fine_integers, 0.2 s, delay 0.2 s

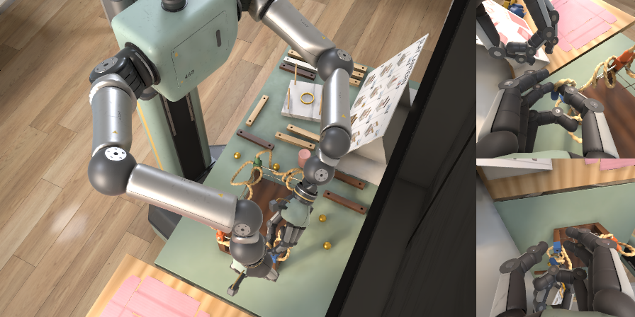R 610 -297 201, -3 13 -99, -97 -24 0, 24, tips 0 -22 145, 23 24 147, 0 20 147, -23 -21 97. L 592 -217 193, 4 -76 -65, -91 23 -33, 4, tips 0 12 146, 23 -19 147, 0 -10 147, -23 22 97. Base. Camera 928 -590 1442, -40 34 -85, 72 69 -6
60959,-29659,20101,-24063,18798,1569,2375,0,-2167,14513,2303,2445,14681,0,1978,14668,-2303,-2145,9697,59197,-21710,19284,13955,-20974,9994,374,0,1188,14559,2303,-1933,14663,0,-956,14653,-2303,2153,9727,0,0,0

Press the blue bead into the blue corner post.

60783,-29113,19686,-24062,18796,1560,2385,0,-2167,14534,2303,2463,14612,0,2039,14621,-2303,-2149,9765,59354,-21202,19006,17085,-17878,7090,0,0,973,14501,2303,-1951,14663,0,-442,14451,-2303,2164,9834,4,4,0
